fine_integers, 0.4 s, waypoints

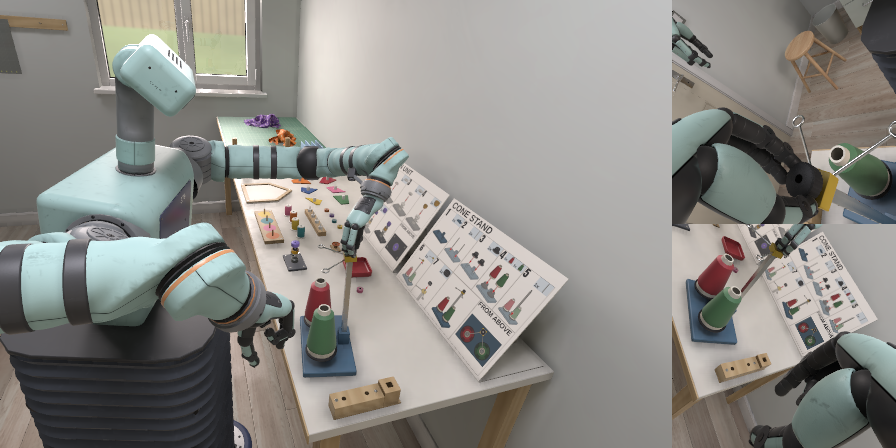R 331 -337 311, 0 1 -100, 69 72 0, 18, tips 13 18 104, 13 61 105, 5 37 62. L 472 -8 279, 0 0 -100, 49 87 0, 21, tips 14 -22 105, 20 -56 106, 5 -55 106. Base. Camera 376 -724 701, 7 89 -46, 100 -3 8
33088,-33749,31110,-11762,-29093,-67,1798,1257,1801,10389,1297,6061,10498,539,3656,6183,47244,-784,27881,-7929,-30394,44,2130,1364,-2158,10460,2012,-5566,10562,468,-5530,10582,0,0,0

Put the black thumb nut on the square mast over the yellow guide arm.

33042,-33609,31166,-11758,-29099,-60,1819,1271,1864,10390,1295,6051,10495,538,3690,6199,47218,-637,27953,-7946,-30476,46,1792,1352,-2266,10408,2022,-5290,10476,468,-5683,10581,3,-1,1
